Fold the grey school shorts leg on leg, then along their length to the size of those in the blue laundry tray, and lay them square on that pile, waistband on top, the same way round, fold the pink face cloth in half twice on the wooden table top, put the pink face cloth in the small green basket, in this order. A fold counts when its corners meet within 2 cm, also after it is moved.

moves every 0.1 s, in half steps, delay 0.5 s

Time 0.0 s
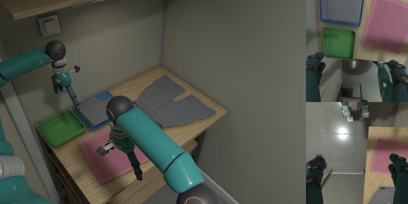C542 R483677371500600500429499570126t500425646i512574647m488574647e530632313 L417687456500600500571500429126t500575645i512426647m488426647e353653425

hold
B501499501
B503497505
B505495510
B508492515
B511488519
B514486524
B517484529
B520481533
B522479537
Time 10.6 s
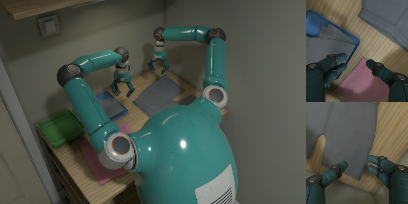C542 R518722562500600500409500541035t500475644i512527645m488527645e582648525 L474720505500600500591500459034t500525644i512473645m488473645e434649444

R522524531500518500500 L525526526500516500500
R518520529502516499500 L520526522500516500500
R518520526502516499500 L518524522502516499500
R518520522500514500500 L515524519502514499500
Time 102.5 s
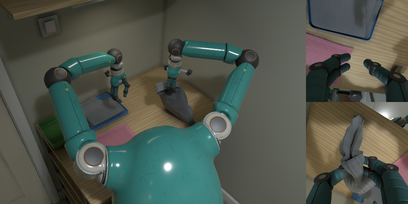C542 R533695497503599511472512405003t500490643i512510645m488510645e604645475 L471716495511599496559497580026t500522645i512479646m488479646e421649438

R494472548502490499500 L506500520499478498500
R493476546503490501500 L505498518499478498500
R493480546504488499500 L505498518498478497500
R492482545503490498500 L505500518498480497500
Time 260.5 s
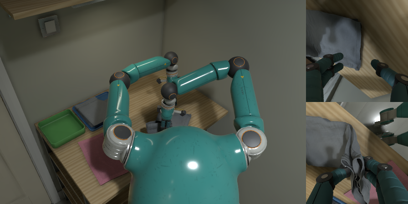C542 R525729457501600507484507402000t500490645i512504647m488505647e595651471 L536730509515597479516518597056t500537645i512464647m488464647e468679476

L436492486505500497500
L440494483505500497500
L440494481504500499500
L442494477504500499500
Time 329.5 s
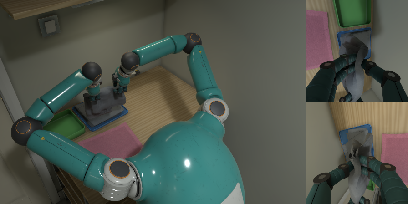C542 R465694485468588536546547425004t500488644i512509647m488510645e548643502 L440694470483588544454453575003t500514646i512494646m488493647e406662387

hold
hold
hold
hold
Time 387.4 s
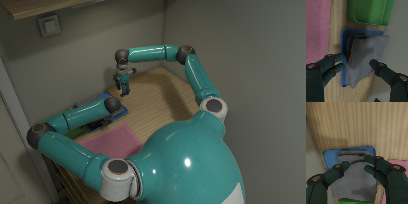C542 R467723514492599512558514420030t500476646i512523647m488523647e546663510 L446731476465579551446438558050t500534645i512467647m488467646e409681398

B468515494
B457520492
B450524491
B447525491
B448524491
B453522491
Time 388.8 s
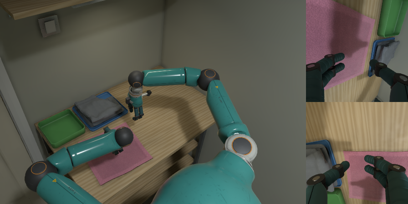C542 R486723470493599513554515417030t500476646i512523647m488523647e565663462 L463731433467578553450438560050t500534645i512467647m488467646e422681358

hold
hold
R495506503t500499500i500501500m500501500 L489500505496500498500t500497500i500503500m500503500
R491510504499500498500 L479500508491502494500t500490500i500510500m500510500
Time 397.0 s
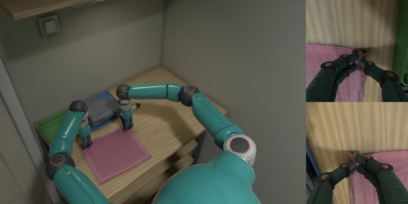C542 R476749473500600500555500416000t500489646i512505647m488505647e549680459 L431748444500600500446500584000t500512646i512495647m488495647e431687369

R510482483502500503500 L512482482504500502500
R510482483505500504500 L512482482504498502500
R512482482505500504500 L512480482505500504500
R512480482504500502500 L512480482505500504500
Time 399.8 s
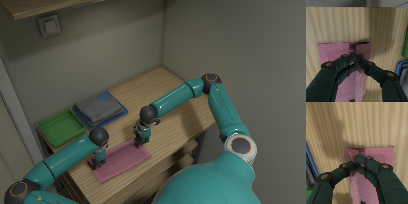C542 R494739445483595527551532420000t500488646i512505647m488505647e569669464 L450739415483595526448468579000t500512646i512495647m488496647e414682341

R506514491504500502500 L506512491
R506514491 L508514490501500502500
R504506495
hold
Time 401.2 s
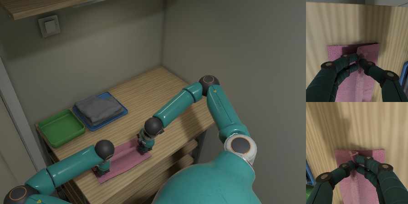C542 R497746440481594529551535421000t500488646i512505647m488505647e568672464 L453745410481594529449465579000t500512646i512495647m488496647e413684339

R501506497484498491500 L502506496486500490500
R502506499484500491500 L501508497484500491500
R502508499486500490500 L501508497484500491500
R502508499486500490500 L500508500486500490500
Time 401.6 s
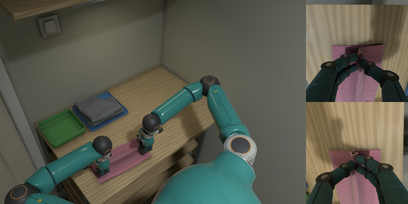C542 R498747439488597519553523418000t500488646i512505647m488505647e568672465 L454746409487597520447477581000t500512646i512495647m488496647e413684340

R502508499487500492500 L500508500486500490500
R502506499488500494500 L499508498490500492500
R501504497491500494500 L500506500491500494500
R501504497495500496500
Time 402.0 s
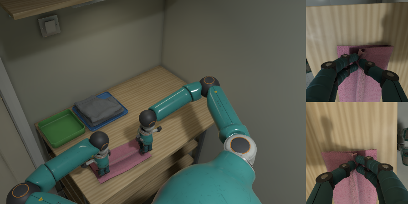C542 R499748438493599509554512417000t500489646i512505647m488505647e568673465 L455747408493599510446488583000t500512646i512495647m488496647e414685342

hold
hold
R500500500
hold
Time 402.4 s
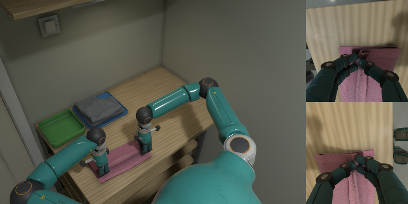C542 R499750438500600499555499416000t500489646i512505647m488505647e567676465 L455749408501600499445501584000t500512646i512495647m488496647e415686344

Rt500509495i500496497m500494496 L501502497t500491496i500504497m500505497
R502502499t500499498i500507499m500506499 Lt500502499i500493499m500493499
R504502495t500491499i500514500m500514499 L502500496t500509500i500486500m500485500
R505502494t500489500i500515500m500515500 L505500494t500510500i500486500m500485500
R504500492t500489501 L506502491t500509500
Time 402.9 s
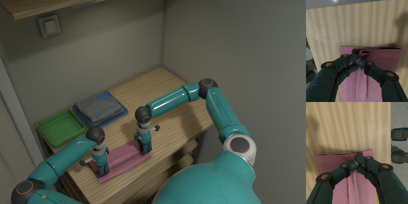C542 R499750437501600497555497416000t500489646i512505647m488505647e567676465 L455749408502600498445503584000t500512646i512495647m488496647e415686345

R506502491t500492501i500505501m500505501 L506502491t500505500m500495500
R508502490i500501500m500501500e503492501 L506500491t500503500i500499500
R506502488 L508500490
R508500487 L508502487e498494497
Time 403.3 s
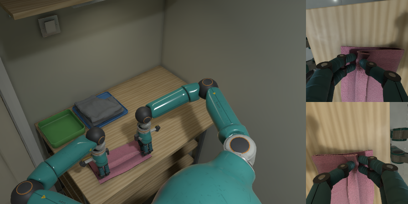C542 R500750436501600497555497416015t500483645i512516646m488515646e567676465 L456750407501600498445503584016t500518645i512484647m488485647e415686344

R508502487t500501500 L508502487
R508502487 L510500486
R510500486t500502500 L510500486t500499500
R508500487t500503500 L508500487
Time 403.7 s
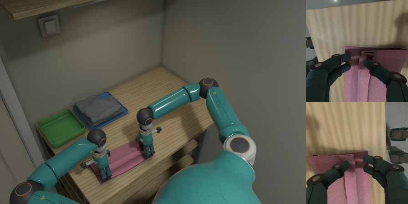C542 R501750435501600497555497416028t500475646i512521647m488520647e567675465 L457750405501600498445503584026t500523645i512480647m488480647e415687343

R508502490t500503500 L508500490t500498500
R506502491t500503500 L506500491
R505502494 L503502493t500498501
R502500496t500502500 L502500496
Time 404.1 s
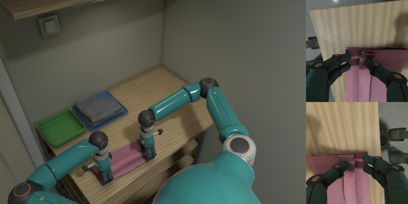C542 R503750431501600498555497416027t500476646i512520646m488520646e568675465 L459750401501600498445503584026t500523645i512480647m488480647e414686342

L502500499
Lt500499500
hold
Lt500499499
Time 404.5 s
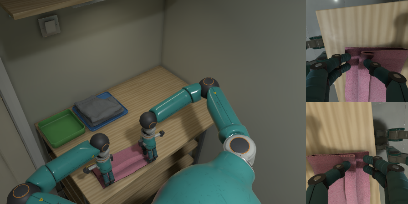C542 R504750429501600498555497416024t500478646i512520646m488520646e568675465 L460750399501600498445503584025t500522646i512480647m488480647e414686341

R500498500 L500498500
R500496500 L500494500
R500494500 L500494500
R500494500 L500494500
R500496500 Lt500501500
Rt500499500
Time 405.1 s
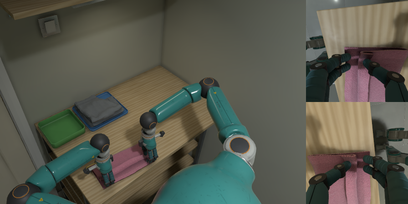C542 R504750429501600497555497416023t500479646i512520646m488520646e568675465 L461750399501600498445503584023t500520646i512480647m488480647e414686341

hold
hold
R502500499 L501498497
R504498495 L504498495
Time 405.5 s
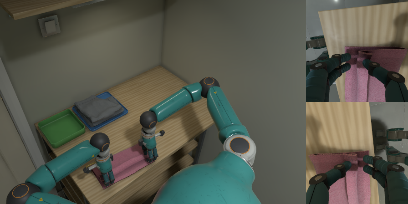C542 R504749429501600497555497416023t500480646i512520646m488520646e568675465 L461749399501600498445503584023t500520645i512480647m488480647e414685341

R506498491 L504498492
R508498490 L508498490
R506498488 L508498487
R508498487 L508498487
R508500487 L508500490
R506500491 L506500491
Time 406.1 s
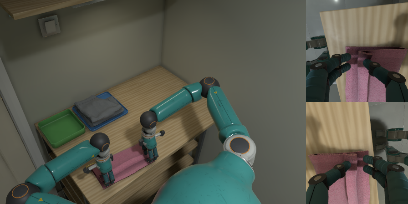C542 R505749428501600497555497416024t500479646i512520646m488520646e568674465 L461748399501600498445503584024t500521645i512480647m488480647e414685341

L504500495
R501500497
hold
hold
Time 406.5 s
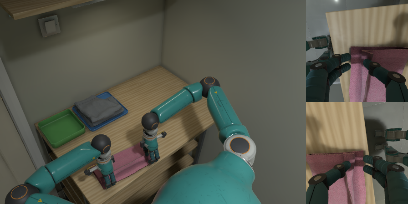C542 R507748426501600497555497416024t500479646i512520646m488520646e569674465 L463748396501600498445503584024t500521645i512480647m488480647e413685340

hold
hold
hold
hold
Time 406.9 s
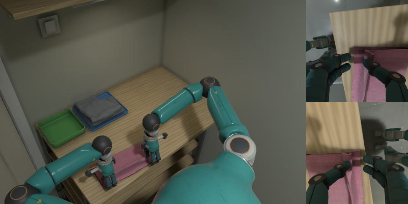C542 R507748425501600497555497416024t500479646i512520646m488520646e569674465 L463748395501600498445503584024t500521645i512480647m488480647e413685340

hold
L502500499
R502502499 L502502496
R504502495 L503502493
R506504491 L504502492
R508504490 L508502490
R508504487 L508502487
R508502487 L508502487
R508502487 L508502487
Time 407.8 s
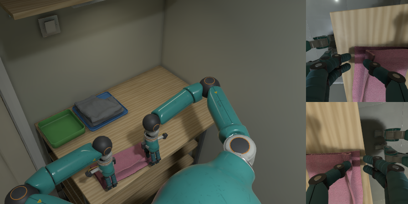C542 R508749425501600497555497416024t500479646i512520646m488520646e569674465 L464748395501600498445503584024t500521645i512480647m488480647e413685340

R508500487 L508502487
R508500487e500492500 L508502490
R506500491 L506500491
hold
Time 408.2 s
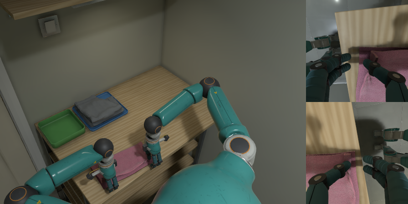C542 R509749422501600497555497416024t500479646i512520646m488520646e568675465 L465749392501600498445503584024t500521645i512480647m488480647e413685339

hold
L500500500
hold
R500498500
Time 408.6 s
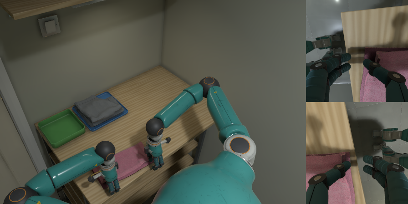C542 R511749419501600498555497416024t500479646i512520646m488520646e568674465 L467749390501600498445503584024t500521645i512480647m488480647e413685338

R500494500 L498494501
R498488501503500501500 L498486504503500501500
R498484504504500502500 L497482507
R496482505504500502500 L496482508504500502500
R494484509504500502500 L494482512
R494488512504500502500 L492486513504500502500
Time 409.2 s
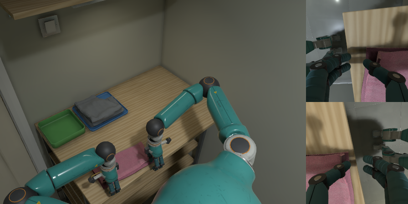C542 R511749419501600497555497416024t500479646i512520646m488520646e568674465 L467749389501600498445503584024t500521645i512480647m488480647e413685338

R491490516504500502500 L490490517504500502500
R488492518504500502500 L488492521504500502500
R486494519504500502500 L485494525505500504500
R486496522505500504500 L484498526505500504500
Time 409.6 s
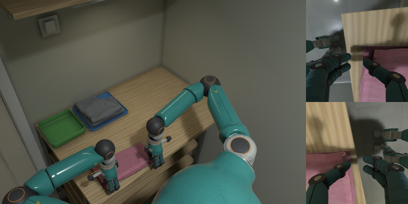C542 R510746420500600500555500416024t500479646i512520646m488520646e568671465 L466745391500600500445500584024t500521645i512480647m488480647e413683338

R485500525505500504500 L482500527504500502500
R485502525504500502500 L482500527504500502500
R486504522504500502500 L484504523505500504500e503494508
R488506518505500504500 L486506522505500504500
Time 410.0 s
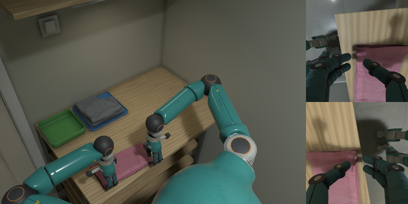C542 R508744424498600503555503416024t500479646i512520646m488520646e569670465 L464743395499600503445497584024t500521645i512480647m488480647e413682338

R491508516505500504500 L488510518504500502500
R492510513 L490512514504500502500
R494514509504500502500 L494518509504500502500
R496518505504500502500 L497520507504500502500
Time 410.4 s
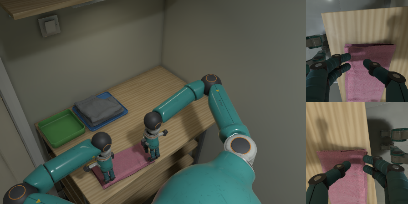C542 R505744429496600506555507416024t500479646i512520646m488520646e569671465 L460742401497600506445493583024t500521645i512480647m488480647e413682340

R499518503504500502500 L498518504502500503500
R498514501e497500499 L498516501502500503500
R498508501
L500504500
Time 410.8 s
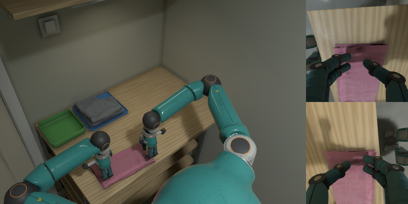C542 R503746432494599509554511417024t500479646i512520646m488520646e569672465 L457745404494599509446489583024t500521645i512480647m488480647e413683340

hold
hold
hold
hold
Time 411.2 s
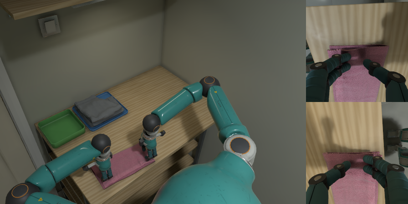C542 R503749433493599511554513417024t500479646i512520646m488520646e568673465 L457748405493599511446487583024t500521645i512480647m488480647e414685341

R500498500498506501500t500497500i500503500m500503500 L502494506500506500500t500503500i500497500m500497500
R502496499498512501500 L505490511497512499500
R502496499498516501500 L505486514497516499500
R502496499497516502500 L506486515497516499500
R501496502497518502500 L507484517496518501500
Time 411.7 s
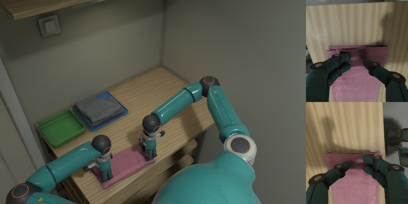C542 R502749433493599511554513417024t500479646i512520646m488520646e568673465 L457749405493599511446487583024t500521645i512480647m488480647e414685341

R503496501497518502500 L508484519496520501500
R502494499496520501500 L508484521497520499500
R502494499496522501500 L510484522496520501500
R502494499497522502500 L512484524496522501500
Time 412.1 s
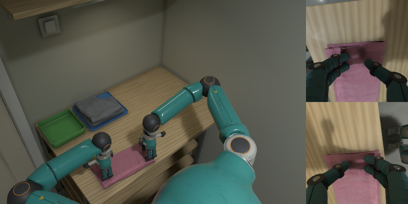C542 R503748433493599511546513412029t500476646i512523646m488522647e569673465 L458747408494599510454488588030t500524645i512477647m488477647e415684343

R504494499497524502500 L514484524494524499500
R503494498494524502500 L514486527494524499500
R502494499494524502500 L517488527496526501500
R502494499495526503500 L517490527496526501500
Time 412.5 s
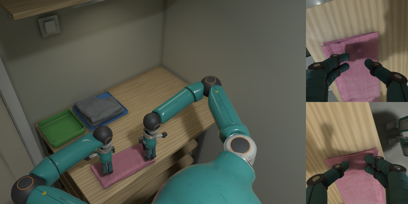C542 R503747433493599509532510406030t500476646i512523646m488523647e570673465 L460743412495600508467491594030t500524645i512477647m488477647e417682349

R503494498495526503500 L519490528494526499500
R505494497494528502500 L522494528494528499500
R505494497496528501500e508492502 L523494530496528501500
R504494495497528502500 L524498532494528502500
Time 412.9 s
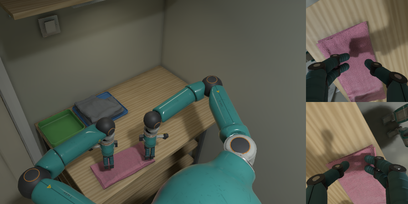C542 R504746432493600506515507401030t500476646i512523646m488523647e571673465 L463740417497600504485495599030t500524645i512477647m488477647e420681355

R504494495495528503500 L526500531493528500500
R504496495494528502500 L527500528494528499500
R505496494494526502500 L527502528496528501500
R504498492495526503500 L528504527496528501500
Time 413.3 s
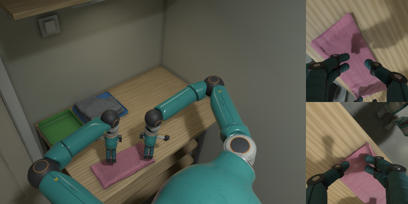C542 R504745432492600504494503400030t500476646i512523646m488523647e573672465 L467738424497600501506499600030t500524645i512477647m488477647e425680363

R505498494495528503500 L530504526496526501500
R504498495495528503500 L529506524496526501500
R504500495494526502500 L529508524494528499500
R503502493494526502500 L528510522494526499500
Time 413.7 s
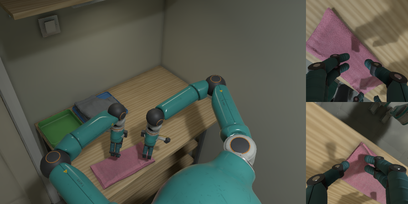C542 R505744431491600502475500403030t500476646i512523646m488523647e574672466 L472738429497600497525504597030t500524645i512477647m488477647e431681369

R503504493497526502500e506494501 L528510519496526501500
R502504496497524502500 L529510517496526501500
R501504497494522502500 L527510515496524501500
R501504497494522502500 L525510515496522501500
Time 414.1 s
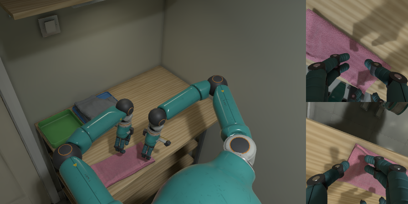C542 R506743429489599500453495412030t500476646i512523646m488523647e577673466 L480739435496600493547508588030t500524645i512477647m488477647e440681378

R501506497497522502500 L524510513496522501500
R501506497497520502500 L522512511497520499500
R501506497497520502500 L522510511497520499500
R501504497497518502500 L520508511496518501500
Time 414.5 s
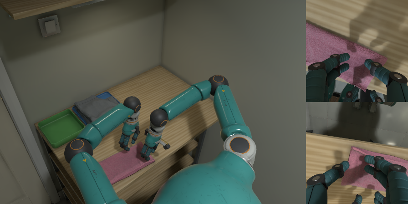C542 R507744428487599499438491422030t500476646i512523646m488523647e578672466 L486741439494599490563511576030t500524645i512477647m488477647e448682383

R501506497497516502500 L518508509496516501500
R500506500497516499500 L517508507497514499500
R500504500497512499500 L515508507499512498500
R500502500498506501500 L508504504500508500500
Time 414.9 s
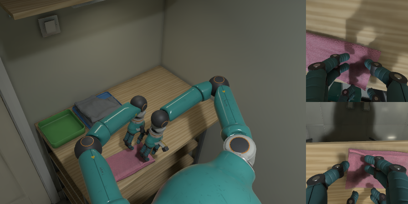C542 R507745427485599497426487434030t500476646i512523646m488523647e579674466 L491744442492599488575514565030t500524645i512477647m488477647e455683387

hold
hold
R499500498
Rt500499500i500502500m500502500 Lt500502500i500498500m500499500
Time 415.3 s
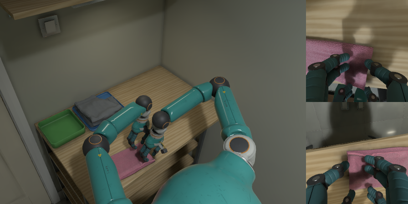C542 R507746427485599497418486444030t500476646i512523646m488523647e579675466 L495745444491599486582515555030t500524645i512477647m488477647e460684389

R498502501 L501504502
R498506504 L502506503498500501500t500501500
R499508506498500501500 L502510503
R499510506 L504510502499500503500
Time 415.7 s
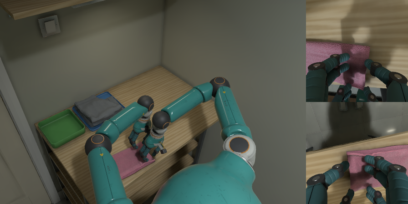C542 R507746427484599497418485446030t500476646i512523646m488523647e580675466 L496746444490599487583516553030t500524645i512477647m488477647e460684389

R498510504498500501500 L504512502499500503500
R499512503498500501500 L502510503499500503500
R499512503 L501512502
R498510501498500501500 L501512502499500503500
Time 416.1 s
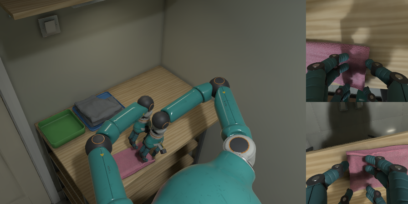C542 R506747427484599497418485445032t500475646i512524646m488524647e579675466 L496746445490599486583516553033t500526646i512476647m488476647e461685390

R500510500 L500510500
R500508500 L500506500498500501500
R500504500 L500504500498500501500
hold
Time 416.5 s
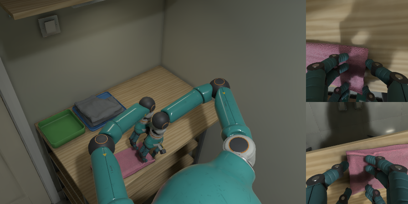C542 R506750428483598495418483446033t500475646i512525646m488525647e580677466 L496749445488598485583518553033t500526646i512475647m488476647e463686391

Rt500499500
Lt500501500
hold
R501502502 L501502502
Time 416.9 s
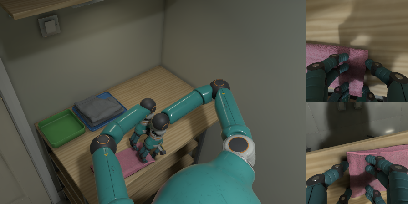C542 R506751428482598495418482446033t500475646i512525646m488525647e580678467 L496751446487598485583519553033t500525645i512475647m488476647e465687391

R501504502 L504504502
R501504502 L504504502
R501506502
Rt500499500 L501504502t500501501
hold
R500504500 L500504500
